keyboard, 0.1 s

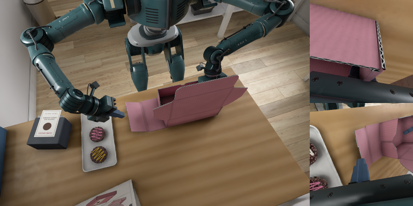R -140 651 317, 58 80 14, 77 -60 20, 0. L 253 701 414, 13 88 -46, 97 -1 25, 9. Base. Camera 724, 0 87 50, 100 1 0

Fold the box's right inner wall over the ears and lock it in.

R> d5 f12 w2 l1 L> x9
